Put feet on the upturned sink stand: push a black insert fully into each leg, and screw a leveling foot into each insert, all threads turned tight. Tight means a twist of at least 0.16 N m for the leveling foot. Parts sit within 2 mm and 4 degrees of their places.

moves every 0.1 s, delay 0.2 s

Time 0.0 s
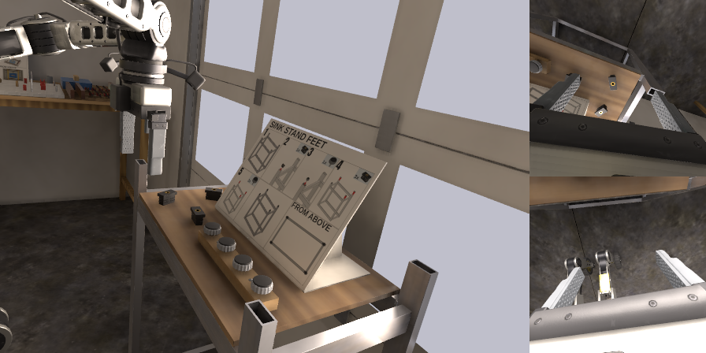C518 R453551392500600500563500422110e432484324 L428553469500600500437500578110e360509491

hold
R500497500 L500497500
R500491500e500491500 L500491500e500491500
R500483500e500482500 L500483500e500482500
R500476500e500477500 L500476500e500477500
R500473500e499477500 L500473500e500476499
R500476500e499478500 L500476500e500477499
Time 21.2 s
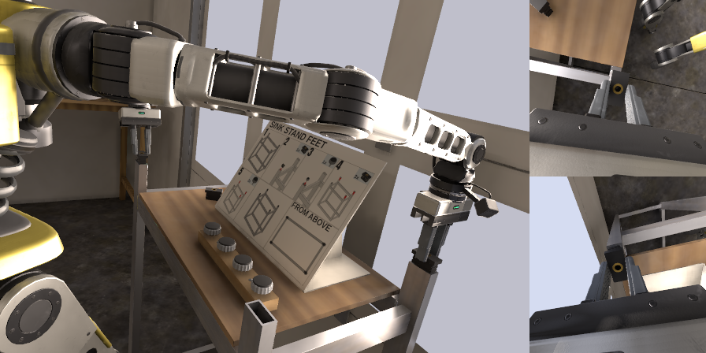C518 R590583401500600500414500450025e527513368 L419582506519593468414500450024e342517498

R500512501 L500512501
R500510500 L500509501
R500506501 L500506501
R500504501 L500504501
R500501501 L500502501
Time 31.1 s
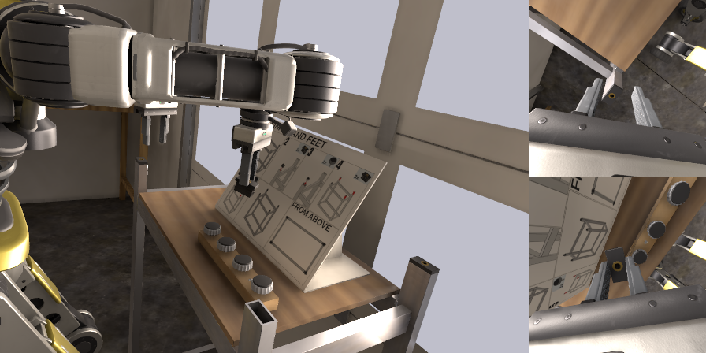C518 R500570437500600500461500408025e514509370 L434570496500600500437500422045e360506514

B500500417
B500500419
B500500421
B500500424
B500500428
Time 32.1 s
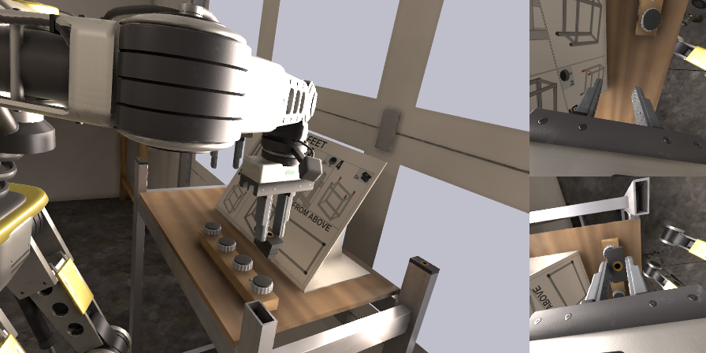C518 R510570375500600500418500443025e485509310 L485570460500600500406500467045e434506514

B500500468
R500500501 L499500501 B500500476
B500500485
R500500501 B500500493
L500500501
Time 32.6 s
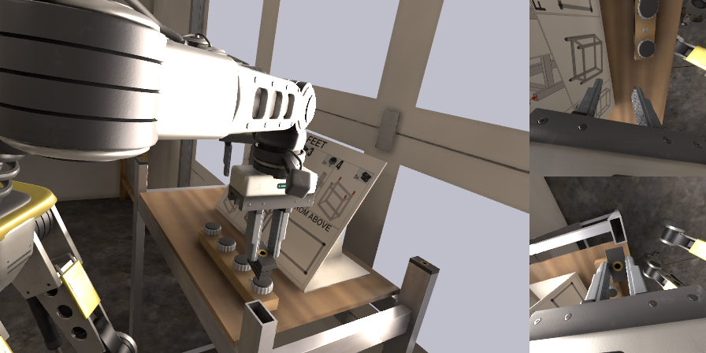C518 R507570361500600500411500454025e473509298 L493570449500600500402500479045e451506508

hold
hold
hold
R512499495495498497500 L495490505500493500500
R524497490490497494500 L489479511500484500500
R528496488488497493500 L482473518500473500500
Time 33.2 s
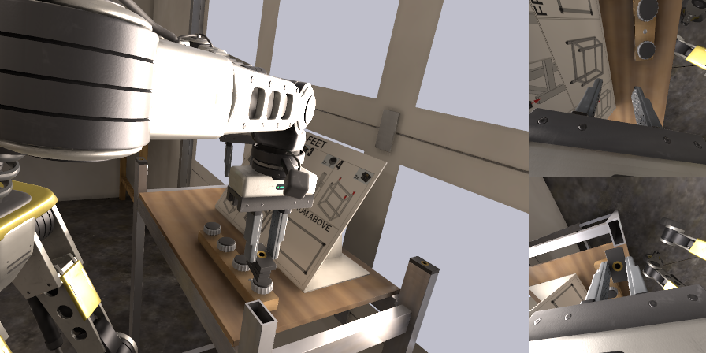C518 R507570360500600499411500454025e472508299 L493569449500600500402500479045e451505508

R525497489489497494500 L477474524500465500500
R515498493493497496500 L477480528500461500500
L479487531500461501500
R501500499 L482494533500461501500
L484500535500461500500
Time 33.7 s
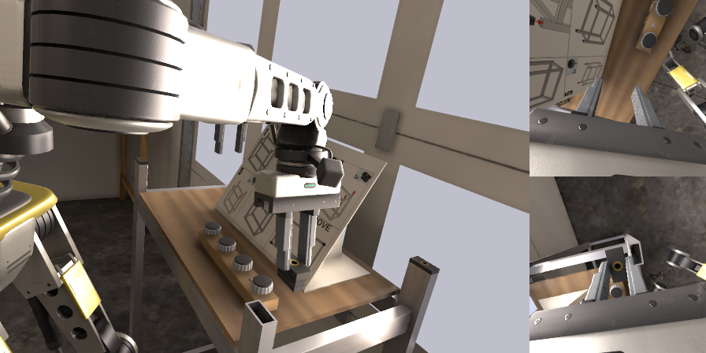C518 R518569356510598483414500450025e475506304 L484558459501600500424501434045e437506514

R500500500 L488507536500461500500
L491512538500461501500
L495515539501461501500
L499518539501461500500e476510499
L504521539500461500500e484509499
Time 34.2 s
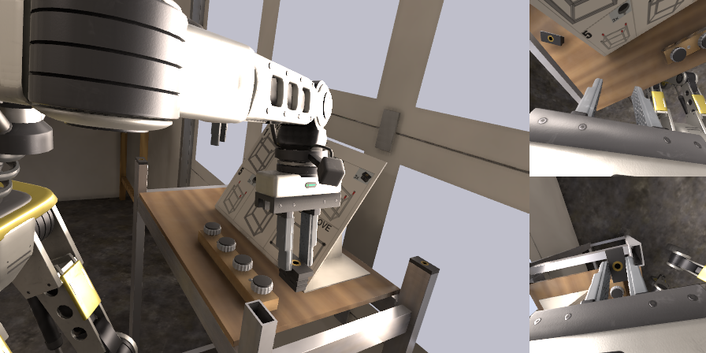C518 R519569355510598483414500449025e475506304 L476559478500600499488499401045e417512518

L508522539500461500500
L511524539501461500500
L515525539501462500500
L518528539500462500500
L520531537500462500500
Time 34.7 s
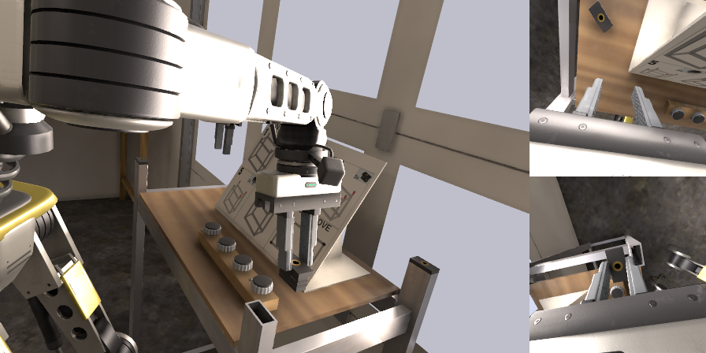C518 R519569355510598483414500449025e475506304 L479570499500600500557500418045e409515518

L520537533501466500500
L519540528501471499500
L513536518501481499500
L507529508500491499500
L503516502
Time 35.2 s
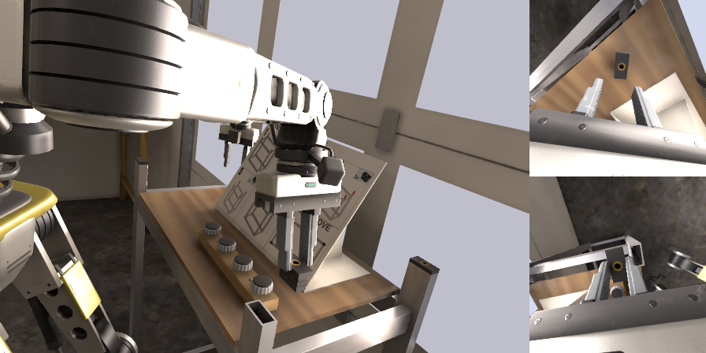C518 R519569355510598483414500449025e475506304 L489588518499600500595501470045e419513518

L501505500
L500500500501500500500
L500500500
L501500500500500500500
hold
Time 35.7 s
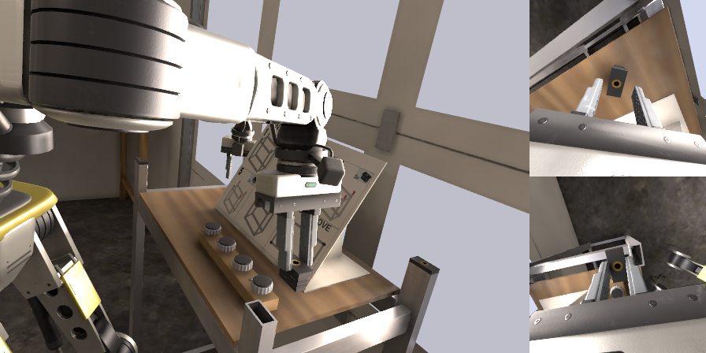C518 R519569355510598483414500449025e475506304 L490596520500600500598500478045e424513518

R499501500 L500501499
R492503498 L499505499
R484507496 L498510500
R480512495 L498512500
R481517495 L499511500500499500460
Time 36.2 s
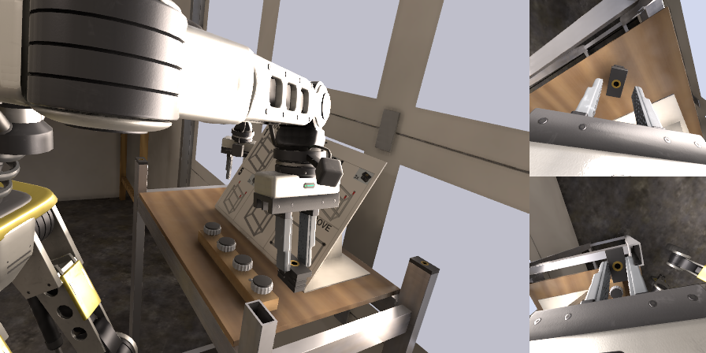C518 R517569355510598483414500449025e474506303 L490597520500600500598500478045e424513518

R487519496 L500507500500499500460
R493519498 L500503500500500500472
R497515500
R499510501
R500507501
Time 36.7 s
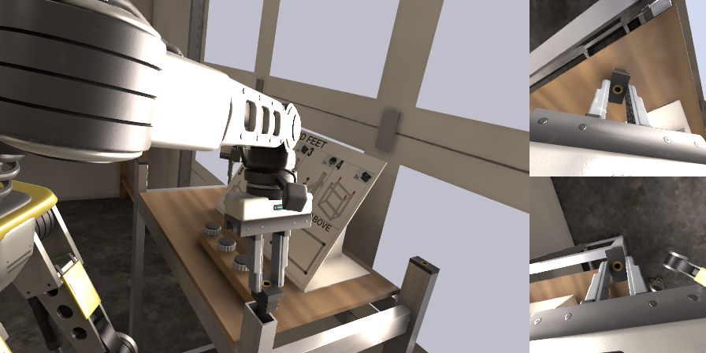C518 R509578353510598483414500449025e472510299 L490601520500600500598500479025e426513517

R501506500
R501504500
hold
hold
R500506500 L500496502500499500500
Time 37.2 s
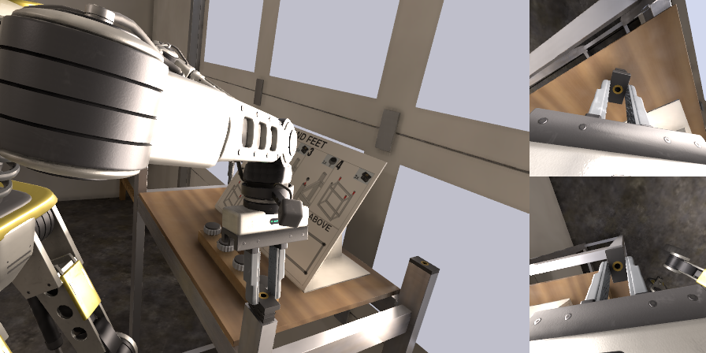C518 R509582353510598483414500449025e473512299 L490601520500600500598500479024e426513517

R500511500 L500488505500496500500
R499513500 L500480514500487500500
R499511500 L500475524500479500500
R500509500 L500471531500474500500
R500506500 L501469533500472500500
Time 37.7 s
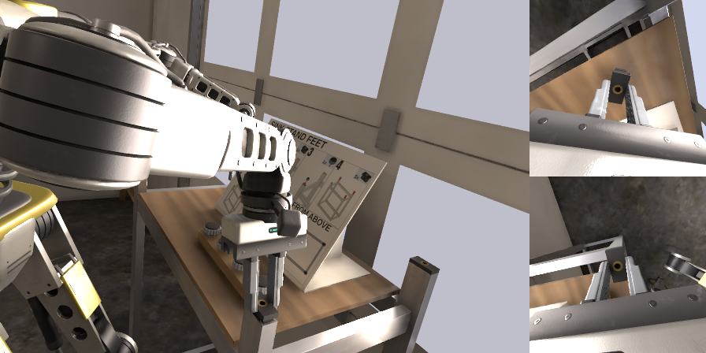C518 R509585353510598483414500449025e473514300 L490596523500600500599500487024e424513518

R500504500 L501469533500471500500
R499502500 L501470532500473500500
R499501500 L501475526500478500500
L501483518500484501500
L501491509501492501500
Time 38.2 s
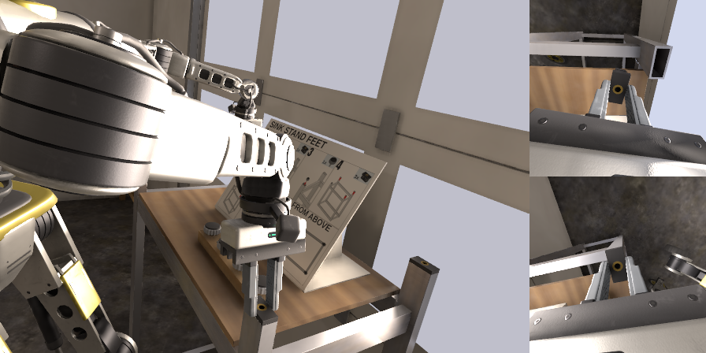C518 R509587353510598483414500449025e473514300 L490579541500600500591500541024e423512518

L500497503501498500500
L500500500
hold
R500501500500500501521
hold
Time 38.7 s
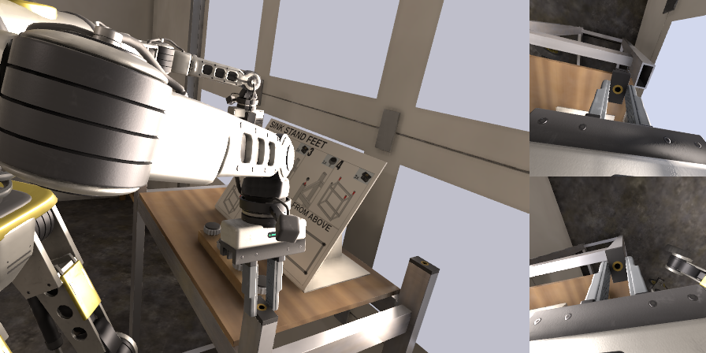C518 R509587353511598483414500449025e473514300 L490575545500600500586500550024e424512518

hold
hold
R500499500 L500500501
R500492501 L505499506
R499485505501498500510 L511499511501500501500
R498484519502489503500 L516500515502500501500
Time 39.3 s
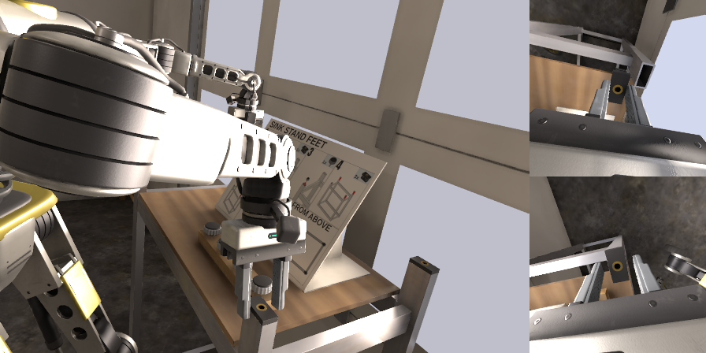C518 R509587353510598483414499449046e473515300 L490575545500600500586500550024e424512518

R497489533503480506500 L517501516502500501500
R499498543505473507500 L515504515502500501500
R502507547506470508500 L511507511
R505518545506471507500 L506508506
R506525540506474505500 L502507502
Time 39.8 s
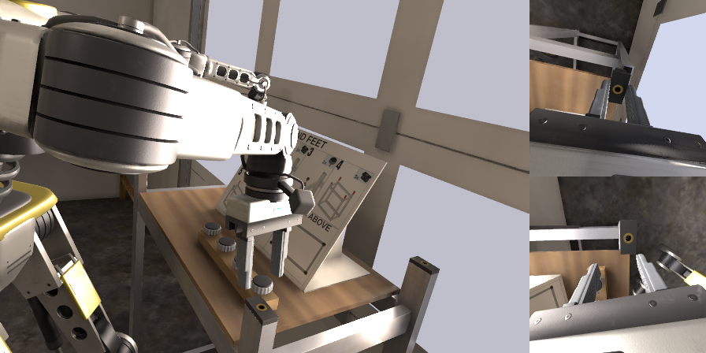C518 R508581366506599489430497429056e476513307 L497576552498600502586501550024e437511515

R504525530505481503500 L500507501
R503519520503488501500 L500506500
R502511510501494500500
hold
hold
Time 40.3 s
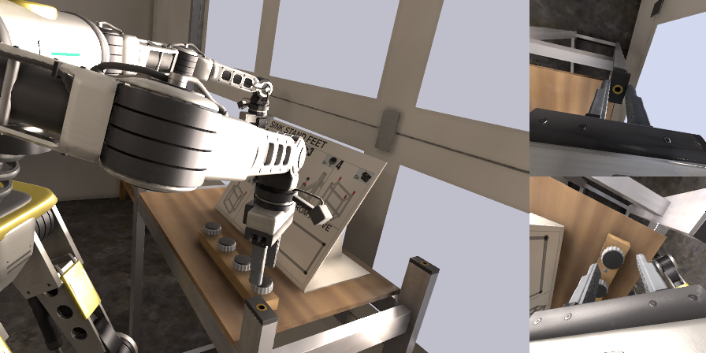C518 R511592385500600499466499406056e479522322 L499580554498600503586500550024e441512513

hold
hold
R501506500 L500506500
R501512501 L500512500
R500515501 L500514500
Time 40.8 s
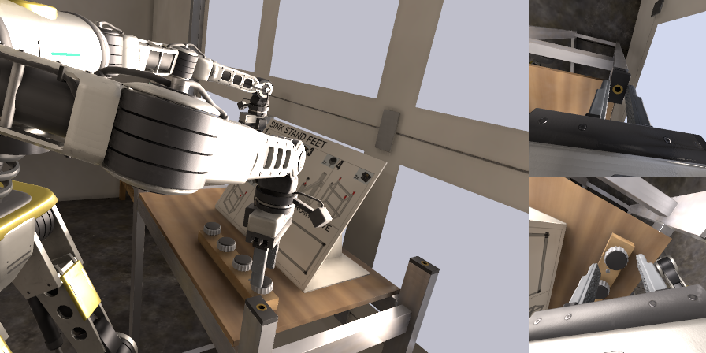C518 R511593385500600500466500406056e479522322 L499580554498600503586500550024e441512513

R500514501500499500460 L499517501
R500509501500499500460 L498518503
R500504501500500500462 L496515505
L496510506
L495506507
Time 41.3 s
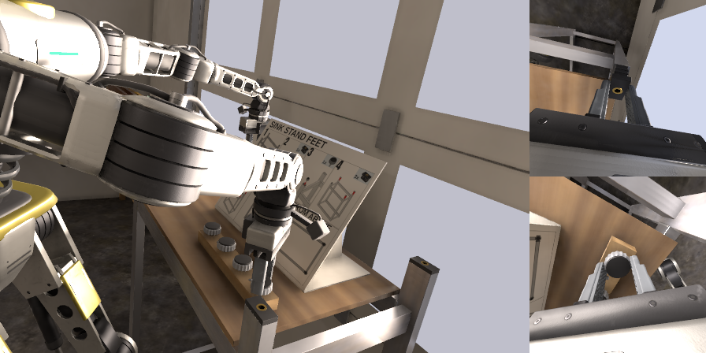C518 R511598385500600500467500406037e479525323 L500584552499600502587500550025e442514512

R500503501
hold
hold
L498501503
L500496500
L501488499500500500500
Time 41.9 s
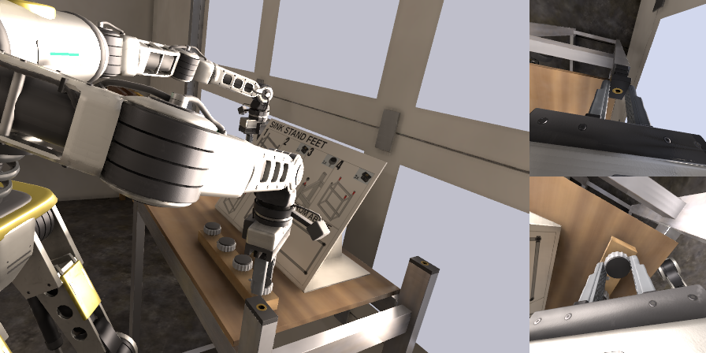C518 R511598385500600500467500406037e479525323 L500584552499600502587500550024e442514513

L501480498
L500480499500505500500
L499485500501511501500
L497492500502522503500
L495496499503532505500
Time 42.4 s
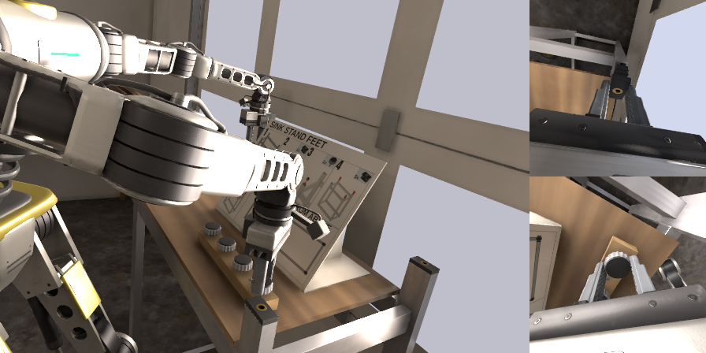C518 R511598385500600500467500406037e479525323 L500576552499600503589500546024e440512514

L495499498503537506500
L495501499503538506500
L495502499502538506500
L495502499502538507500
L496502499502539508500
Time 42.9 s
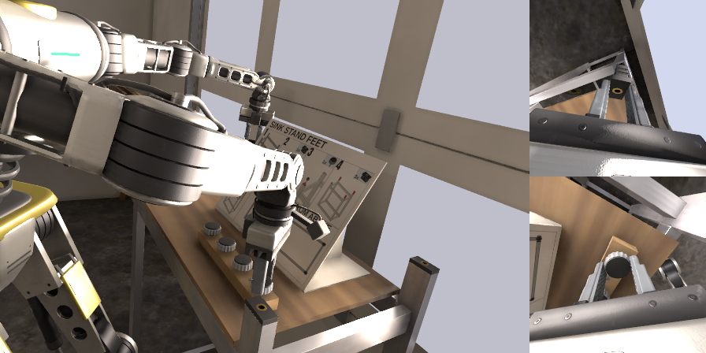C518 R511598385500600500467500406037e479525323 L497575551493599511599508486024e437511515

L495502499501539509500
L495502499500538510500
L496502499500538511500
Re500501500 L497501500500538511500e500497500
L497500500500538511500
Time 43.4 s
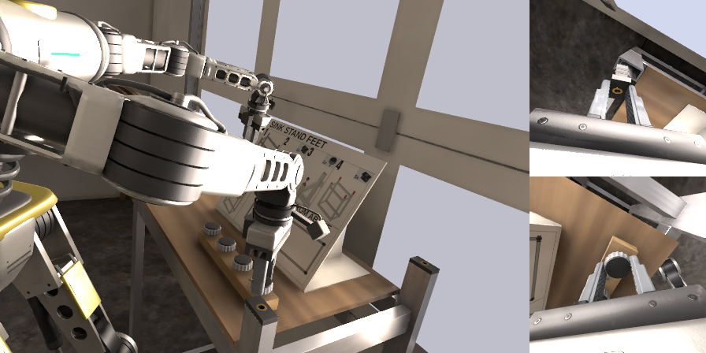C518 R511598385500600500467500406037e479525323 L495576551488597519563522426024e434512515

L498499500499537512500
L497500500499537513500
L499499500498537514500
L499498500498537515500
L499498500498536515500
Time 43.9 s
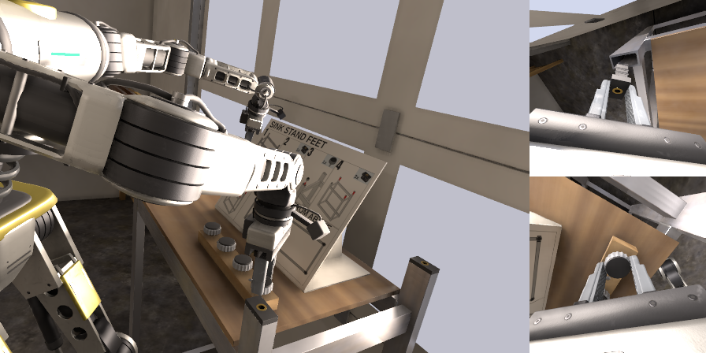C518 R511598385500600500467500406037e479525323 L493576551483594528495528404024e434511515

L498499501497536516500
L499500501496536516500
L499500501496534516500
L499501501497528514500
L500502501498520511500
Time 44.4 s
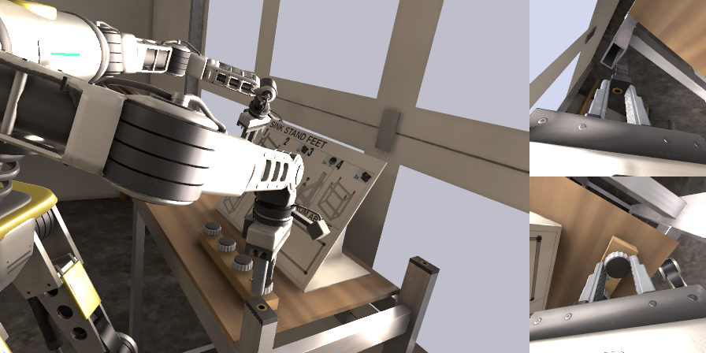C518 R511598385500600500467500406037e479525323 L493575551479591536430512429024e435511515

L500502500499511506500
hold
L500500500500501500500
L501500500
L502500500
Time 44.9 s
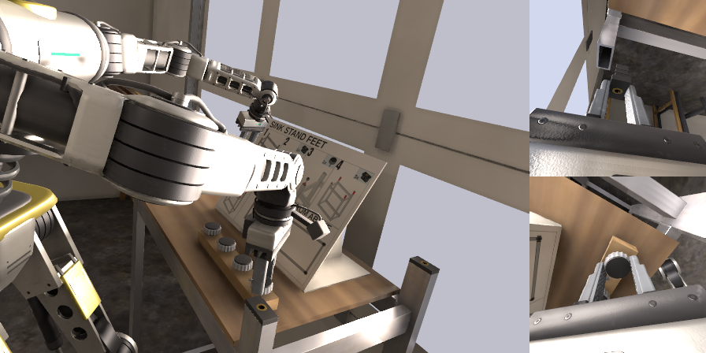C518 R511598385500600500467500406037e479525323 L492575551476589540414500449024e436511515

Re500500500 L509501502499500499500e510496496
L516503504
L518506505499500499500
L514510504
L508510502
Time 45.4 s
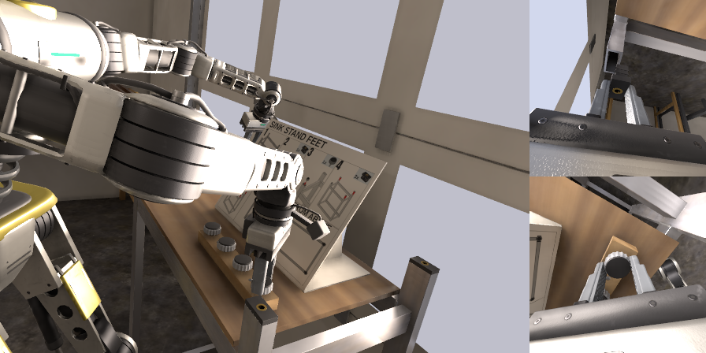C518 R511598385500600500467500406037e479525323 L498577553477589539414500450024e443510512

L503508500
L500507500
L500507500499500500500
hold
hold
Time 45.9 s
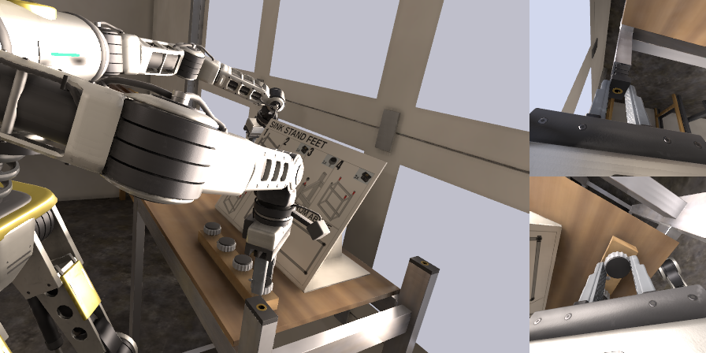C518 R511598385500600500467500406037e479525323 L499581553478590539414500450024e446512511

hold
R500493500 L501506500
R500483499500499500500 L500511500
R505476495500494500500 L500513499
R509475489500487500500 L500512499
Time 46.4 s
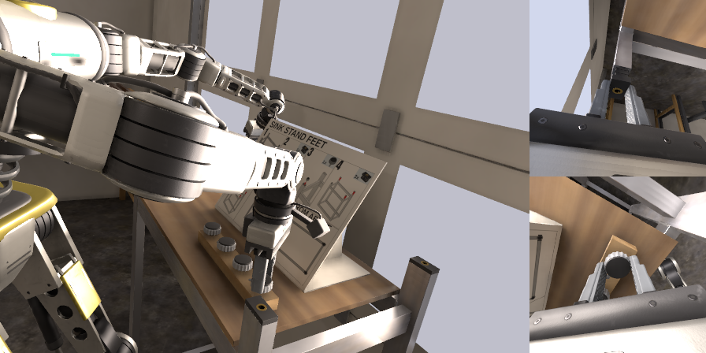C518 R511596385500600500467500406037e479524323 L499583554477590538414500450024e446512511

R513475480500477500500 L500509499
R514475472500469500500 L500507499
R509475466500465501500 L501505499
R501474463500463501500 L500503499
R494476463499463500500 L500502499
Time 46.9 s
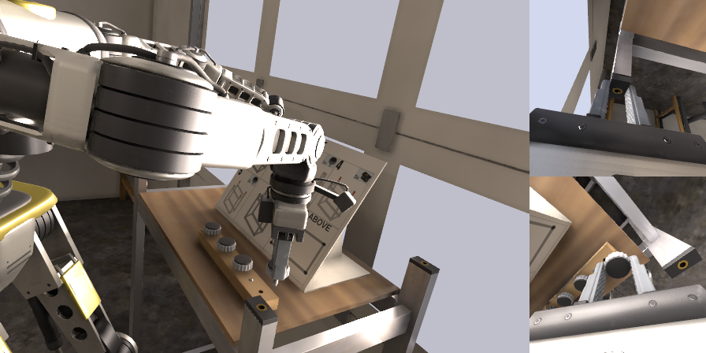C518 R516583375501600500505500400037e479517316 L499586554478589539414500450024e447514510

R490479464499465500500
R491487471500472500500
R494494480500480501500
R497498490500489501500
hold
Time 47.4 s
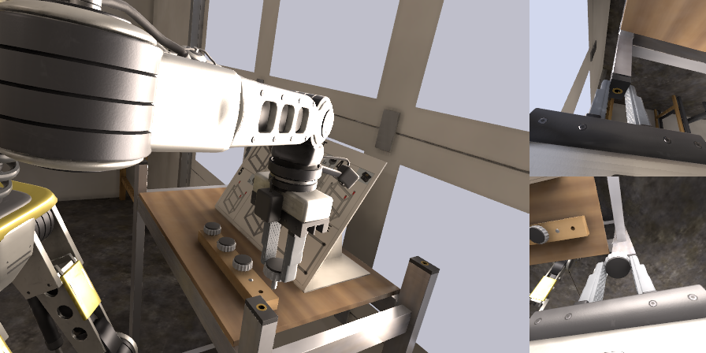C518 R513573356500600501562500422037e472510297 L499586554478590538414500450024e447514510

hold
hold
hold
L500502499500500500521
hold
hold
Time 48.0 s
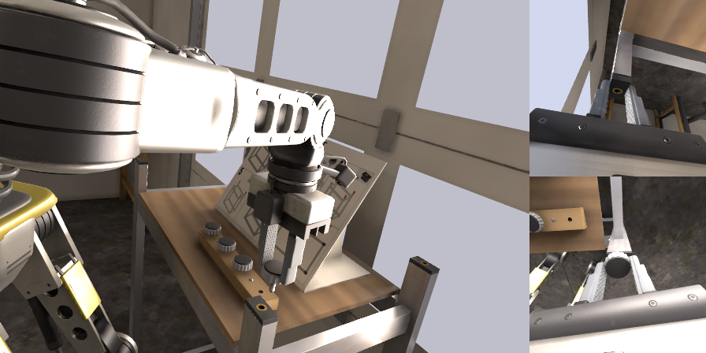C518 R512572356500600501565501424037e471510297 L499586553478590538414500450030e447514510

hold
R499500499 L500498500
R496502497 L500488500
R492503494 L500476497500498499500
R492506493499500500500 L498464489500493496500
R495509496 L496458479500487494500
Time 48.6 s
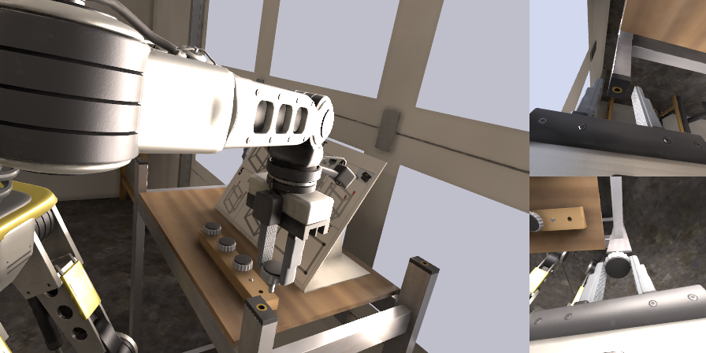C518 R512573355500600501565501424037e471510296 L500585553478590538414500450045e447513511

R498510498 L494461468501481491500
R499509499 L492468458501476489500
R500508500 L491475451501472488500
R500507500 L491481448501470487510
R500505500 L491488447500468488500
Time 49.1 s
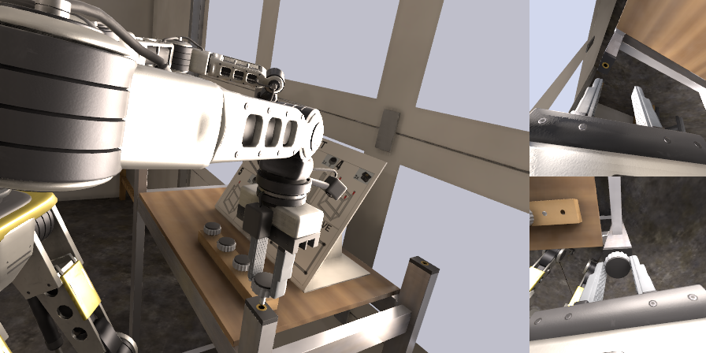C518 R509577353500600500565500424037e470512294 L497565540481592534431512429045e436509515

L490492446499468488500
L490497444499469489500
L490502443498469490500
L491507444498469491500
L492511444498470492500
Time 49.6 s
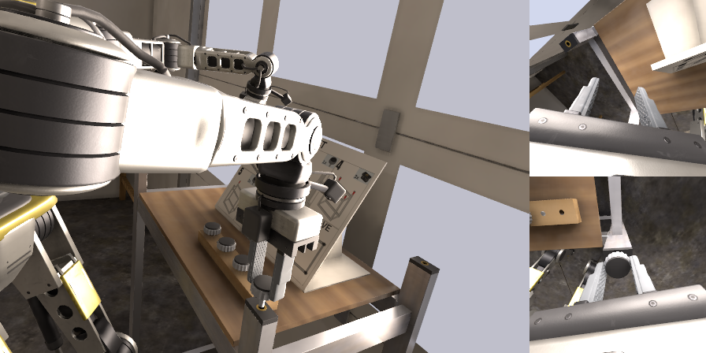C518 R509578353500600500565500424037e470513294 L492559512487596525483523404055e430509516

L492516445497470492500e509497497
L492519446497470492500e510496496
L493522446497471493500
R500505500500500500500 L494523447496471494500
L495525448496471495500
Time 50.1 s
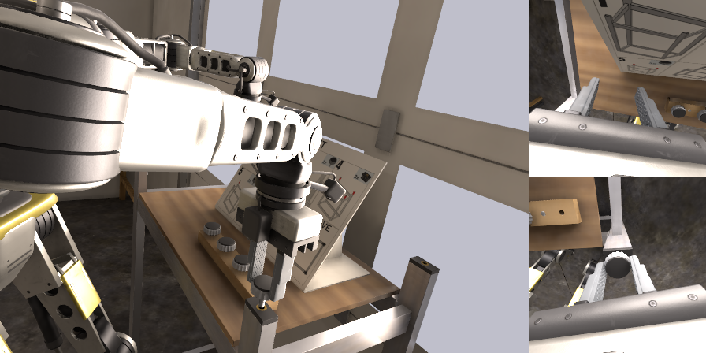C518 R509578353500600500565500424037e470512294 L487565483492598516540518410055e433508516

L495527450496471495500
L495528450496471495500e530502486
L495528451496471496500e532503484
L496528452496472496500
L496529454496473497500
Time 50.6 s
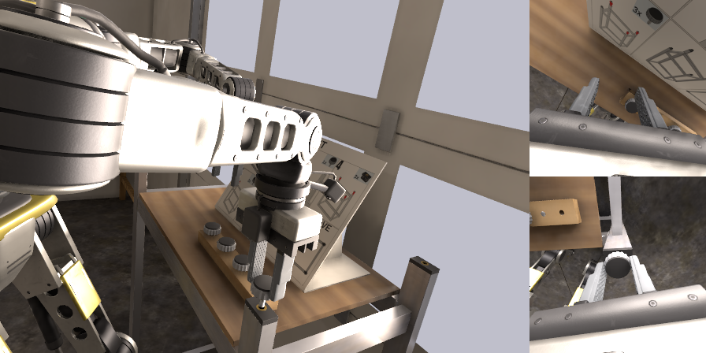C518 R509578353500600500565500424037e470512294 L484578455496600507582507443055e447509510

L497526463496478498500
L499521475497485499500
L500512488499492499500
L500504496
hold
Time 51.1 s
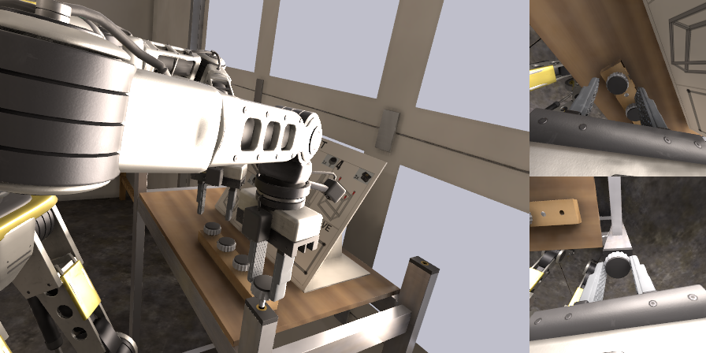C518 R509578353500600500565500424037e470513294 L483592434500600500599500483055e463516499

hold
hold
hold
L501500501
hold
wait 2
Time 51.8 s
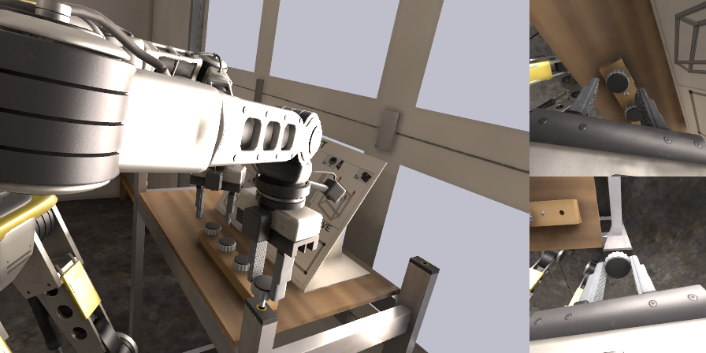C518 R509578353500600500565500424037e470513294 L483593434500600500599500484055e463516499

R500503500 L501507500
R501501501 L500513501
L499515501
R499501501 L500513501500500500460
L500508500500500500460
R498501500 L500503499499500500460
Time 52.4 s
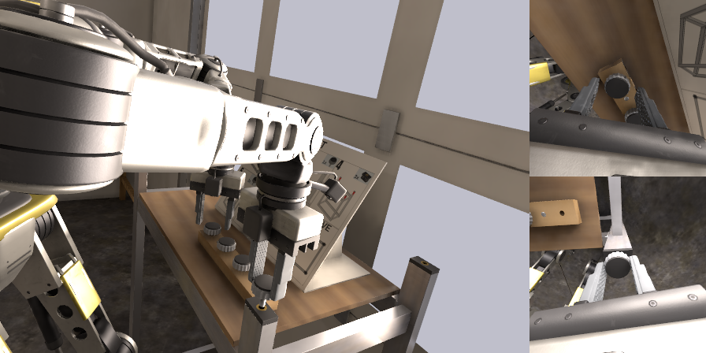C518 R510578354500600500565500424037e470512294 L482597434500600500599500484055e463518499

R498501499 L500501499499500500490
R499501498 L500502500500500500490
R500501498 L500501500500500500490
R501501498 Le502497498
R502501498
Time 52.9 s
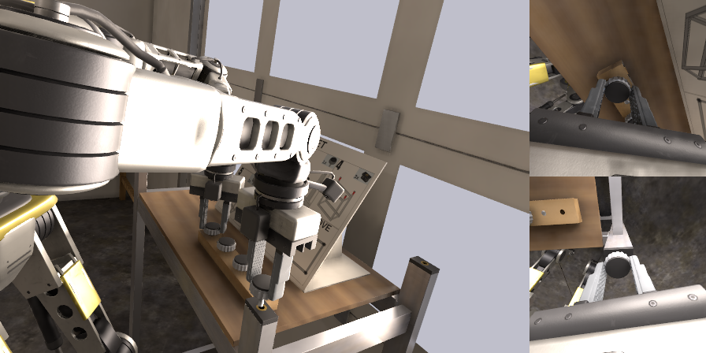C518 R509578353500600500565500424037e470512294 L483599434500600500599500484037e463519499

R503501499
hold
R501500502
R501500502
R500500502
